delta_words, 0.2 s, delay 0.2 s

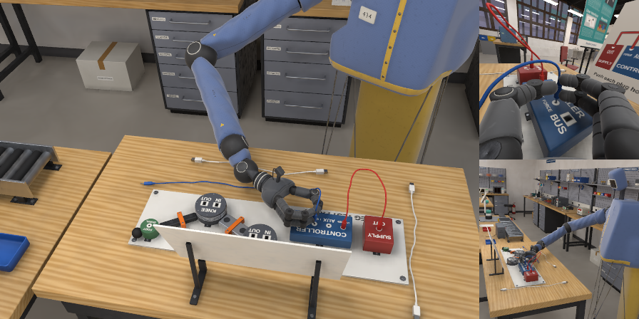R 168 945 776, 73 2 -69, -68 -8 -72, 1, tips 0 -14 159, 15 9 160, -15 11 160. Base. Camera 1028, -3 68 73, 100 5 0

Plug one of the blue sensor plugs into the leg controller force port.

R right 2 down 3 near 2 close 1t500517489i500487492m500485492 B500500500
